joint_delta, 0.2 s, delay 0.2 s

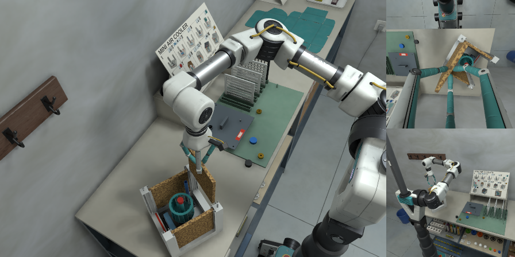R joints 106 11 -91 87 -79 96 -163, 463 85 363, 6 -7 -100, 52 85 -3, 15, tips 0 -14 200, 12 6 198, -12 6 199. Torso joints 492. Base. Camera 160 542 1217, 36 -52 -78, -87 -49 -7

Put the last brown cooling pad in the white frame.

R497500492511494489514486t500509497i498494499m502494499 B500500500
